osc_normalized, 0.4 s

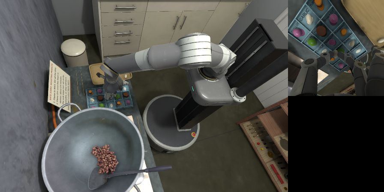R 595 5 68, -5 -6 -100, -61 -79 8, 10, tips 0 -19 176, 30 111 168, 0 14 178, -30 110 168. Base. Camera 615 505 950, -21 -47 -86, -98 11 18

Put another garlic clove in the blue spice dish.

[0.085, 0.268, -0.223, -0.017, 0.004, -0.003, 1.00, 0.000, 0.000, 0.000, 0.000, 0.000, 0.000, 0.000, 0.000, 0.000, 0.000, 0.000, 0.000, 0.000, 0.000, 0.000]
